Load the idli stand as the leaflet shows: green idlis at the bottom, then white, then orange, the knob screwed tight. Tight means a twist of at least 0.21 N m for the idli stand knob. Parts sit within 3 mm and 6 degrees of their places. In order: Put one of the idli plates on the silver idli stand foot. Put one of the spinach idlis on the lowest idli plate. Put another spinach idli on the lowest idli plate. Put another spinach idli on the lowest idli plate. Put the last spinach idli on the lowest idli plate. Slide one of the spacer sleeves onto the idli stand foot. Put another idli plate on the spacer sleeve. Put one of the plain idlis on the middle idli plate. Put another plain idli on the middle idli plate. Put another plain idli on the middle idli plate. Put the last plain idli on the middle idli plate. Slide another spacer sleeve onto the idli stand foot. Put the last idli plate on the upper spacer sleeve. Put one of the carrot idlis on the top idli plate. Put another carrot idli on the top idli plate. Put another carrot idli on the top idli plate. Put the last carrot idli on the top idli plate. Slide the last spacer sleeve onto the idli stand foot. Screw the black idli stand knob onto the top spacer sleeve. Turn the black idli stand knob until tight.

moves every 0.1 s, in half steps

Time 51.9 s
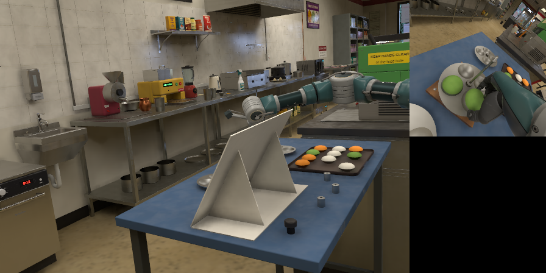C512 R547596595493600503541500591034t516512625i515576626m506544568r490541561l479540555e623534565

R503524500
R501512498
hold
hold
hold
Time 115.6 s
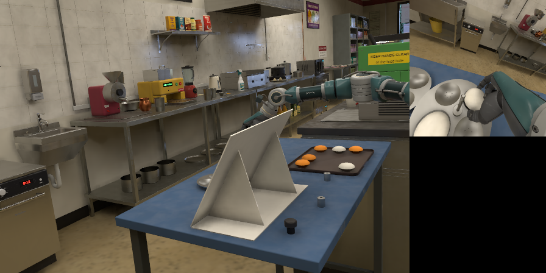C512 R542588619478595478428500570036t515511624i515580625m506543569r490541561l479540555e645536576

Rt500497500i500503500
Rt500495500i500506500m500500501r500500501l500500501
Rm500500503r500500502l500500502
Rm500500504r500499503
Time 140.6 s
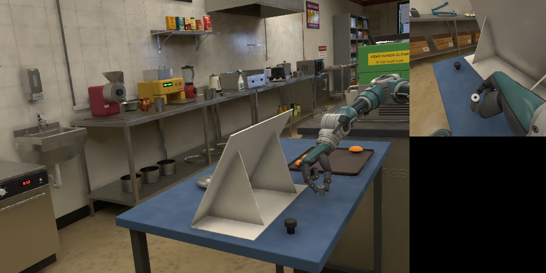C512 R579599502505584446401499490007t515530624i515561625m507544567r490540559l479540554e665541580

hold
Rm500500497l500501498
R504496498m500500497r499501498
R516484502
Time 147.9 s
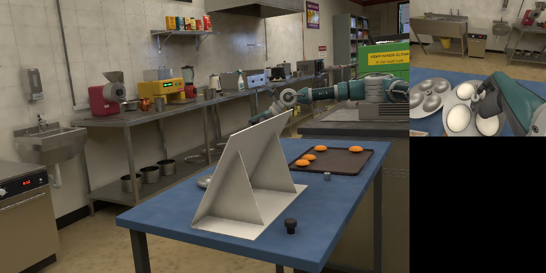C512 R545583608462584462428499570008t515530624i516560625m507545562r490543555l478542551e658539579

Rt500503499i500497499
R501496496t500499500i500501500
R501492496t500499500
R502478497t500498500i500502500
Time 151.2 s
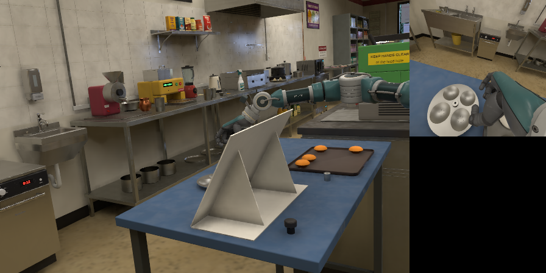C512 R517586583472589464419499559025t516521607i516577610m507543574r490540566l478539560e633536571

R464576429506490495500t500499499i501496499m500500501r500500501l501501500
R459574441506492495500t501502499i501493498
R466562456504494495500r500500501
R474544468t500503500
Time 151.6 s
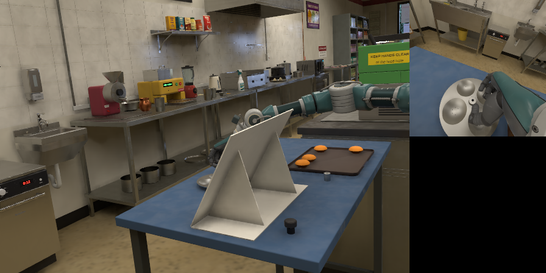C512 R509601572478591466416500554019t517522606i517570608m506543575r490540566l479539560e623543566

R488522483t500502500
R498508493502500501500i501497499m500500499r500500499
Rt500504499i501494498m500500497r500500497l500500498
Rt500501500i500501500m500501500r499500500l500499500
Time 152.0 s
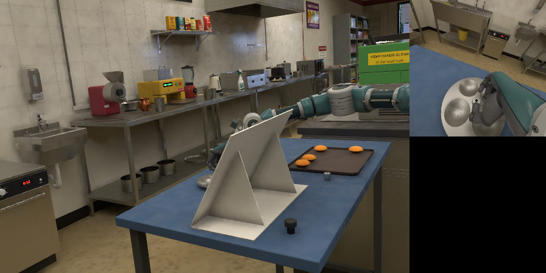C512 R508603571477591466416500554014t517526606i518566606m507543573r490540565l479539558e621545564

R501500496m500500501r500500501
R501512496t500498500l500500501
R502526497t500499500
R502532497
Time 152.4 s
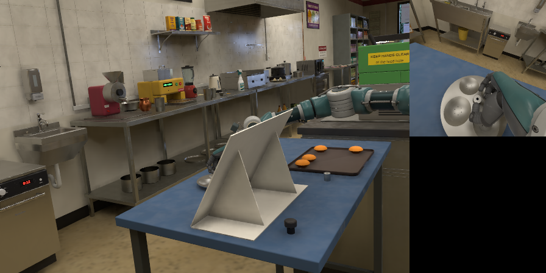C512 R508606571477591466416499554017t517525606i517570607m506543574r490540566l479539559e621546564

R502526497
R502514497
hold
hold
hold
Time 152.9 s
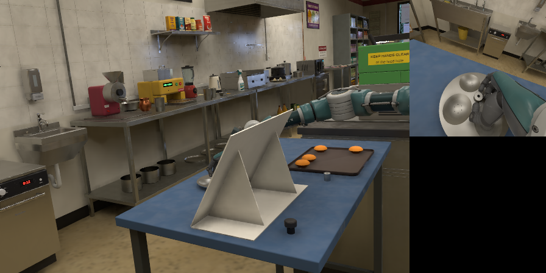C512 R508610571477591466416499554017t517525606i517570607m506543574r490540566l479539559e621548564

R500498497t501505500i500495500
hold
Ri501495500
Rt500498500i501495500
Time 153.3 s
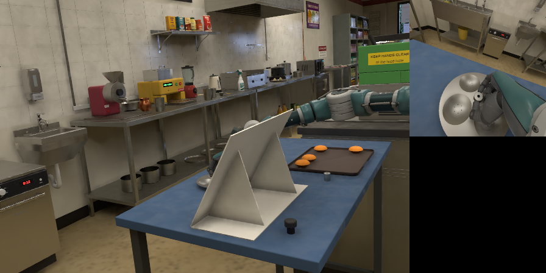C512 R508610571477591466416500554010t517529606i518564607m507543574r490540566l479539559e620548564

Rt500496500i501495500
Rt500498500i499500500
Rt500503499i500498499m500500499r500500499l500500499
Rt500508498i501495497m500500497r500500497l500500497
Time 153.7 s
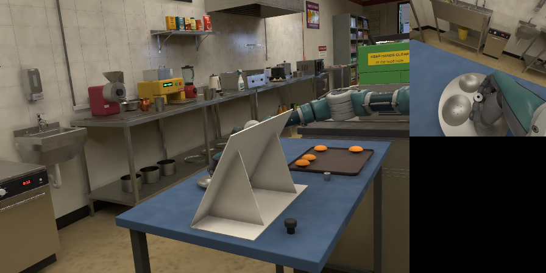C512 R508610571477591466416500554010t517528606i518562607m507543574r490540566l479539559e620548564

Rt501510497i502492496l501500497
Rm500500497r500500497
R502492497t501509496i501491496m500500497r500500497l501501498
R502480497m500500497r500500497l500500498
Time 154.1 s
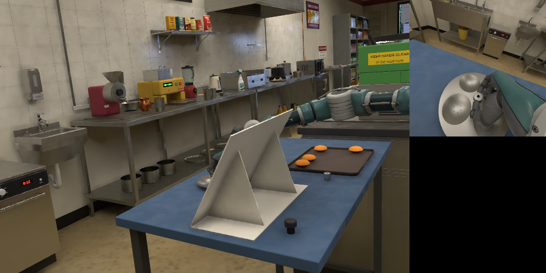C512 R508609571478591466416500554008t518530606i518562608m507543570r490540562l479540556e620548564

R501466496m500500497r500500497l500500498
R501458496t500508496i502490495m500500497r500500497l500500498
R501464498
R502482497m500500497r500501498l500501498
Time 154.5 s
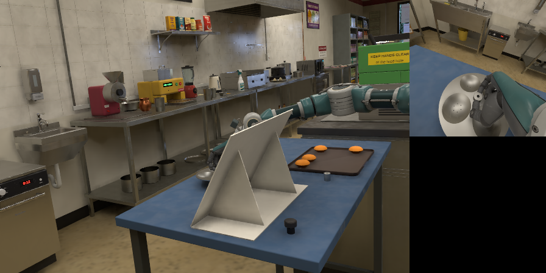C512 R508603571477591466416499554008t518530607i518562608m507543566r491540559l479540553e621545564

R502494497
hold
Rm500501498r499501498l500501499
R502486497
R503466500500502500500
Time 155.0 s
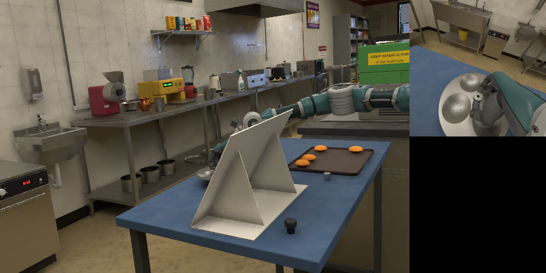C512 R508602571477591466416500554009t518530607i518562608m507544563r490542556l478541551e622544565

R509448505500512500500m500501500r500502499
R518440509500524500500
R525438517500532500500
R529444522500536500500
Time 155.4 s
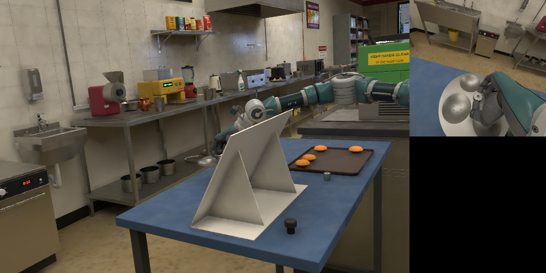C512 R511590574472591470426500567009t518530607i518562608m507545563r490543556l478542551e626534567

R530452523503538500500
R530456520503538500500e516452499
R530460520500536500500e514458498
R529462522500536500500
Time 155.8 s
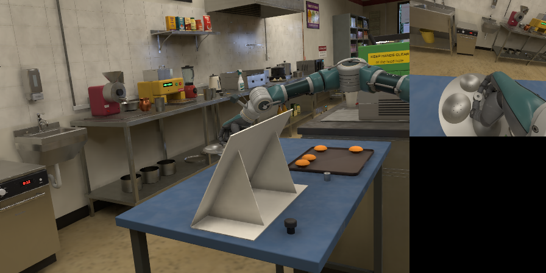C512 R517581580465591479447499585009t518530607i518562608m507545563r490543556l478542551e631523568

R527462521500538500500
R525462517500538500500
R525462517500536500500
R523462515501536498500
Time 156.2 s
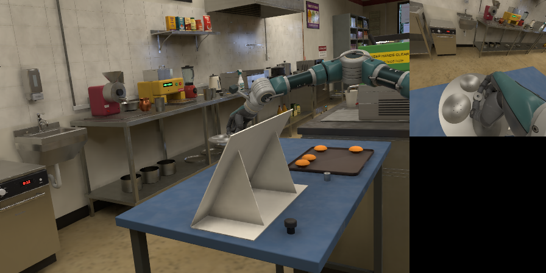C512 R523573585460591490473499596009t518530607i518562608m507545563r490543556l478542551e632517567

R522460517501538498500
R522460517500538500500
R524458518500536500500
R527460518501536498500
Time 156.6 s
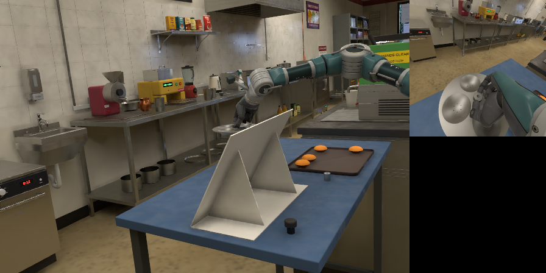C512 R527565590459591501501499600009t518530607i518562608m507545563r490543556l478542551e631512564

R527460521503538500500
R531466526502538501500
R535474530500536500500
R542488537500536500500
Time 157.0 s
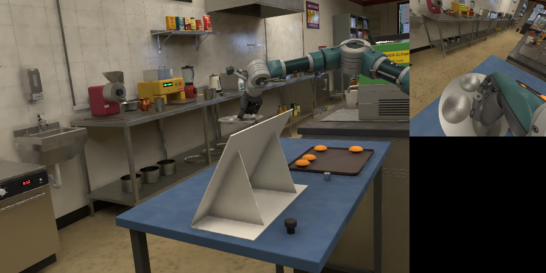C512 R534558597461591513528498596009t518530607i518562608m507545563r490543556l478542551e630509562

R545506540500534500500
R545524540501528498500
R536534532501518498500
R519536517500508500500
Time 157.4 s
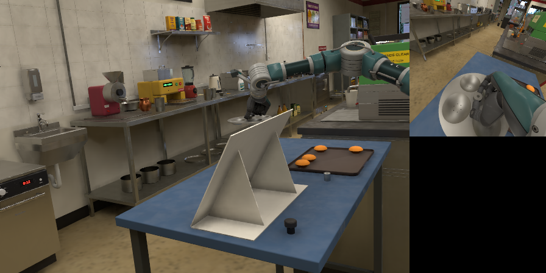C512 R542561606464591521547498588009t518530607i518562608m507545563r490543556l478542551e631511564

R508526503
R502512497
hold
hold
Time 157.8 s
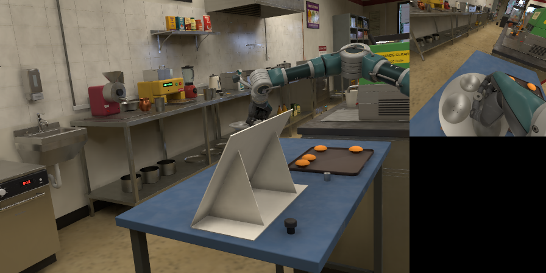C512 R544566607465591521548498588009t518530607i518562608m507545563r490543556l478542551e631513565

hold
R502500497
R502504497
R502508497
R500508497
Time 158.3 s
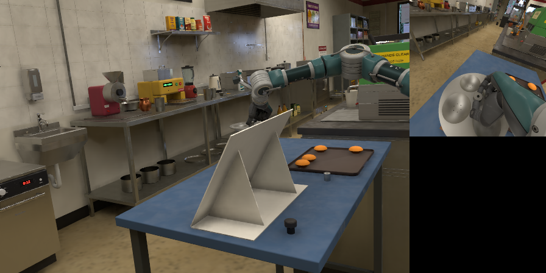C512 R544568607465591521548498588009t518530607i518562608m507545563r490543556l478542551e631513565

R500508497502500501500
R501506496
hold
hold
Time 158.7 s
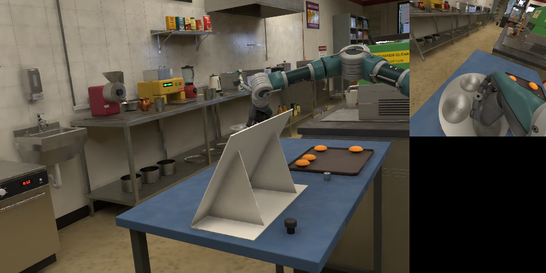C512 R544569607464591522548498588009t518530607i518562608m507545563r490543556l478542551e631514565

hold
R502504497t499508496
R501512498
R501514498
R501512496e492502497
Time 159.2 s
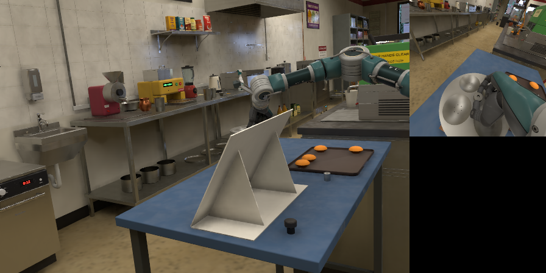C512 R544572607464591522548498588009t517530607i518562608m507545563r490543556l478542551e631515565

R501508496
hold
hold
hold
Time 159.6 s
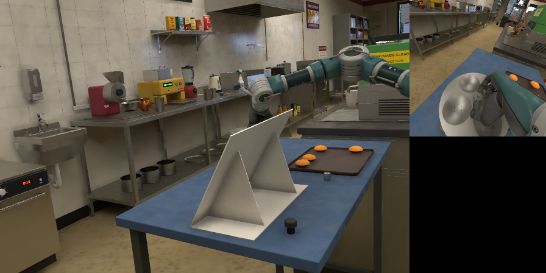C512 R544573607464591522548498588009t517530607i518562608m507545563r490543556l478542551e631515565

hold
hold
R501514496
R501530496
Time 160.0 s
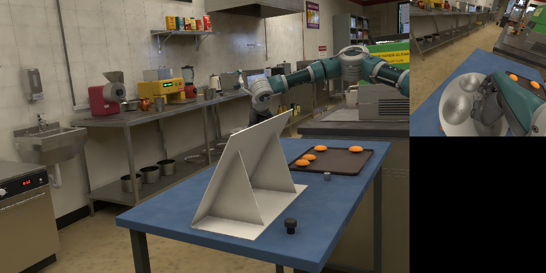C512 R544574607464591522548498588009t517530607i518562608m507545563r490543556l478542551e631515565

R501536498
R501528498
R502522497
R501514496
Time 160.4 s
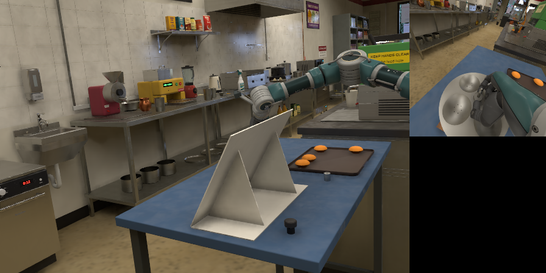C512 R544581607464591522548498588009t517530607i518562608m507545563r490543556l478542551e630518566

R501506496
hold
hold
R500496497500502500500
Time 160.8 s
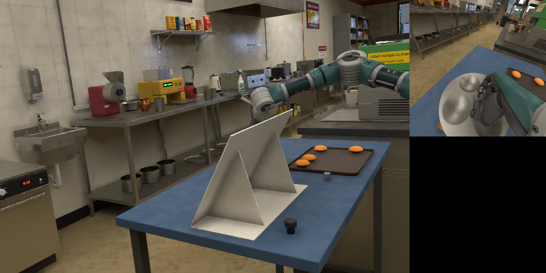C512 R544582607464591522548498588009t517530607i518562608m507545563r490543556l478542551e630519566

R500494497500504500500
R501494496501506498500
R501496496501506498500
R502498497500504500500
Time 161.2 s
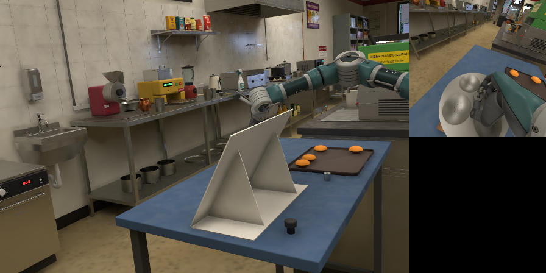C512 R544582607466591523552498586009t517530607i518562608m507545563r490543556l478542551e628519565

R501502498
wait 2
Rt500506497i501492496
R500498497t500502499i500497499
R501496496t500499500i500501500
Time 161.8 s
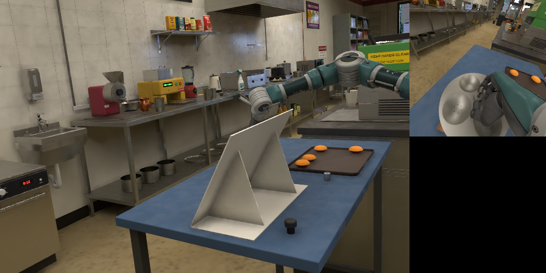C512 R544582607466591523552498585009t517530607i518563608m507545563r490543556l478542551e628519565

R501494496t500498500
R501484498t500497500i500502499
R502470497t500497500i500502499
R510458497t499495500i499506500m500499502r500499501l500499501
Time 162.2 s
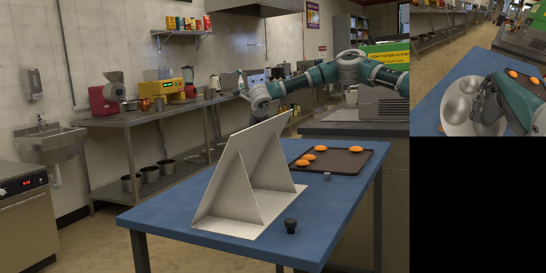C512 R544578607466591523552498585014t517526607i518566608m507545563r490543556l478541551e629518565

R517458498t500497500m500499505r500499502l500499504
R528474499i500503500m500498507r500498506l500499503
R534494498m500499507r500499504l501499506
R523502500m500500506r500499507
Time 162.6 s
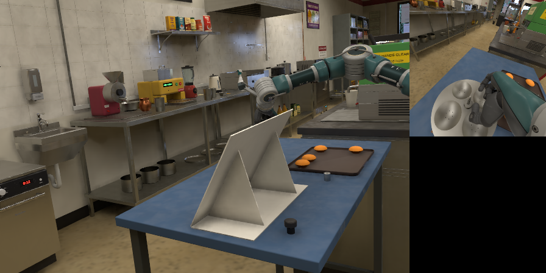C512 R550574608465591523552498585018t517524607i517570608m507543571r490541561l478540557e634514567

R507500498r500499505l501499504
Rr500499503
Rr500500501
Rr500500501
Rt501498504i499504506
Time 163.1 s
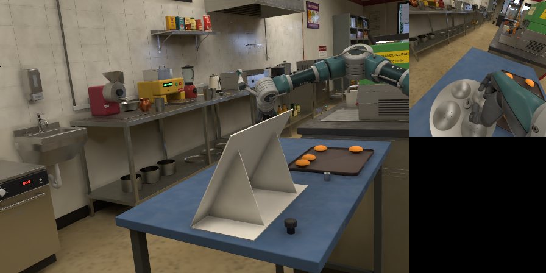C512 R550574607466591523552498585018t517524607i517570608m507544574r490540565l479539559e635514567

Rt501489513i497514515
Rt501477517i498527516
Rt498472512i499529508
Rt499476503
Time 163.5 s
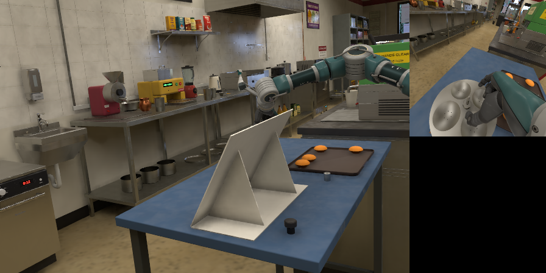C512 R550574608466591523552498585055t517501625i514598625m507544574r490540566l479539559e635514567

Rt498487498i501507498
Rt499494498
hold
Ri500501500
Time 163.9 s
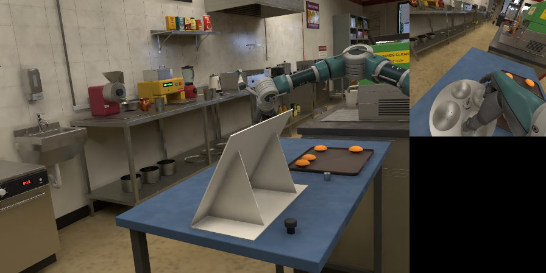C512 R550574608466591523552498585072t515488623i515605623m507544574r490540566l479539559e635514567

Rt500504501i500497501
R512492504t500512502i500486502
R527482511t500517502i500483502
R550484523500492497500t500505501i500496501
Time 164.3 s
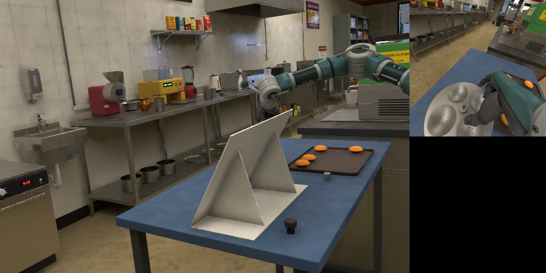C512 R554572610466591523551498586051t516501625i515591626m507544574r490540566l479539559e638513568

R572500538499482492500t500507501i500494501m500500499r500500499l500500499e579516535
R587514547499474489500t500501500i500497500m500500501r499500500l500500501e598528540
R592524551497470488500i500498499r499500500e602524531
R587526547497468488500t500500499i500499499r500500501e602536525
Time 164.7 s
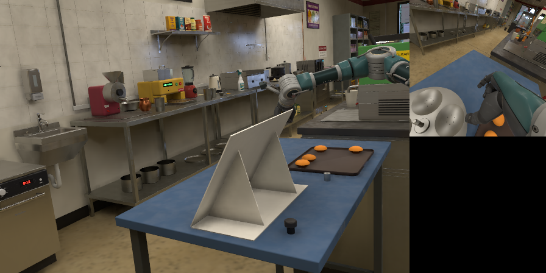C512 R573575620470594515533496594049t516503625i515589625m507544575r490540566l479539560e658517575

R583528546497466485500t499501499e595548520
R580530547497466485500t499502499e587540511
R577532547498466486500t500503500i500495500m500500499r500500499l500500499e578532504
R579534545498464486500t500502500i500499500
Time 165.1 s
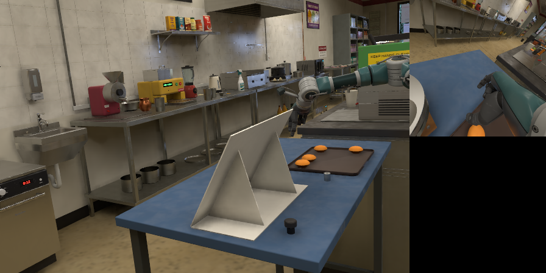C512 R590582631478597506507495600044t515506624i515585625m507544574r490540566l479539560e677525578

R580536547497464485500e567544498
R582538548498466486500e562540495
R585540550498468486500m500500501r500500501
R585540547499472489500
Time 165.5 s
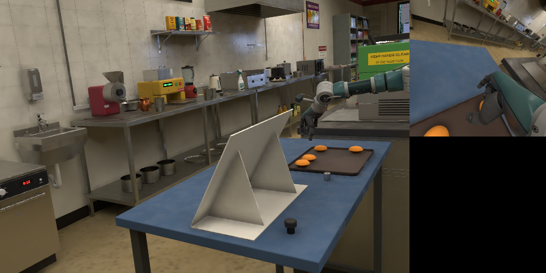C512 R609591642488599499481498598044t515506624i515587625m507544574r490540566l478539559e691533576

R583540543500476490500
R574534532500484493500
R559526518500494497500
R535516507
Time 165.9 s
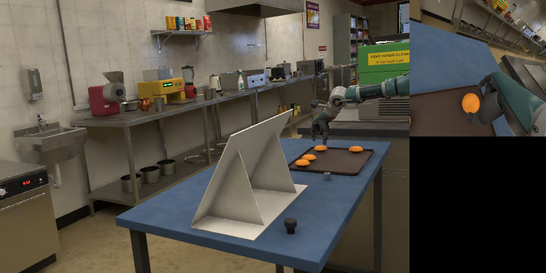C512 R624599648492600498472500596044t515506624i515587625m507544575r490540566l478539559e699537574

hold
hold
hold
hold
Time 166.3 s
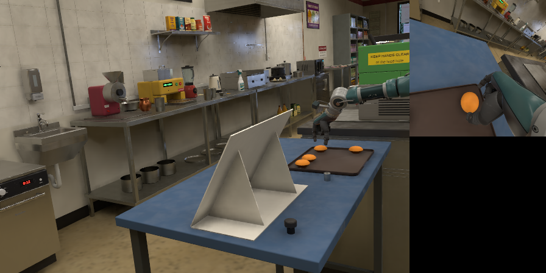C512 R624599648492600498472500596044t515506624i515587625m507544575r490540566l478539559e700538574

R502516497
R501534496
R500540497
R500530497
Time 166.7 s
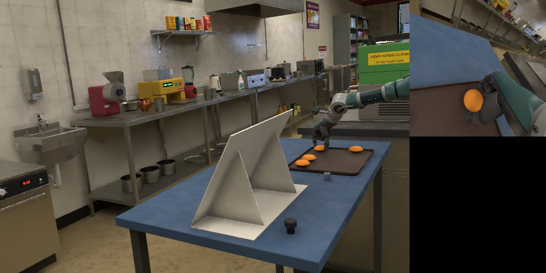C512 R624606648492600498472500596044t515506624i515587625m507544575r490540566l478539559e699539574

R501516496
hold
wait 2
Rt500503500i500496500
Rt500508500i500491500
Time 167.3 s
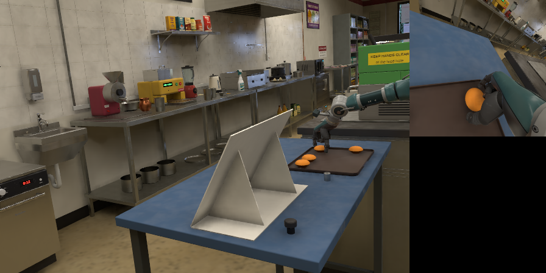C512 R624607648492600498472500596043t515507624i515586625m507544575r490540566l478539559e699539574

Rt500512500i500487500
Rt500511500
Rt500499500i500499500
Rt500502500i500497500m500500498r500500498l501500499
R500496497m500500497r500500497l501501498
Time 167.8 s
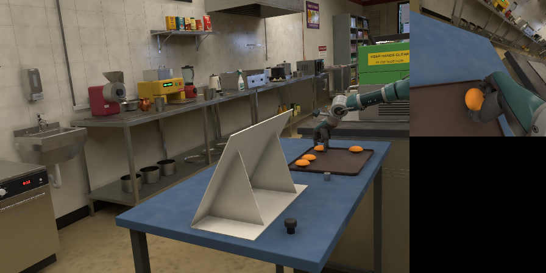C512 R624607648492600498473500596034t515512625i515579625m507544575r490540566l478539559e699539574

R500484497t500505500i500495500m500500497r500500497l501500497
R500472497m500500497r500500497l500500498
R502462497m500500497l500501498
R502460497i501495499m500500497r500501498
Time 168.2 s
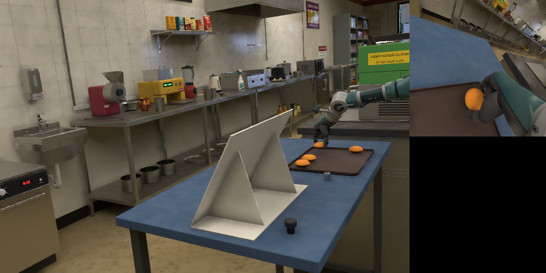C512 R624602648491600498473499596033t515513625i515578626m507544570r490540562l479540556e700539574

R501474496
hold
hold
hold
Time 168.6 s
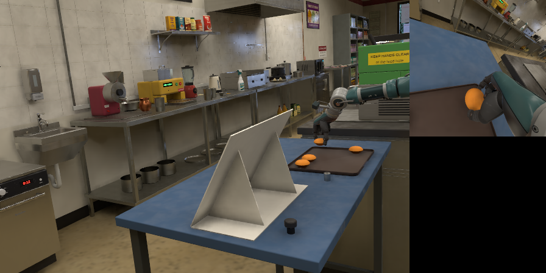C512 R624599648492600498473500596033t515512625i515577625m507544568r490541561l479540555e700538574

R483490489
R459480481500498500500
R432470473500492500500
R416466468500488500500
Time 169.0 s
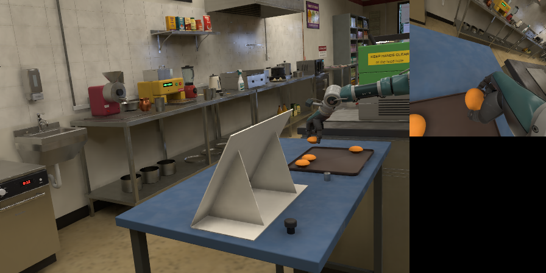C512 R613595644492600497469500595033t515512625i515577625m507544568r490541561l479540555e696536575

R407462464500484500500
R404460461500480500500e437476512
R402458463500478500500e435472508
R402458463502476501500e431474508
